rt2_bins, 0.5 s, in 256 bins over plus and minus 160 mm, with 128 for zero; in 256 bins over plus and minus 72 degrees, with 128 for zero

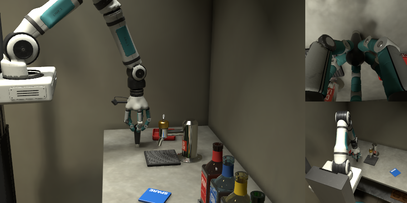R 503 114 95, 0 0 -100, 93 38 0, 25, tips 0 -20 146, 18 -6 146, 12 16 146, -13 18 146, -21 -7 146. Camera 264 -1392 623, 19 95 -26, 98 -20 0

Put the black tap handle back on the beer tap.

0 132 121 172 128 128 150 239 128 131 126 126 129 126 126 126 125 130 125 125 131 129 125
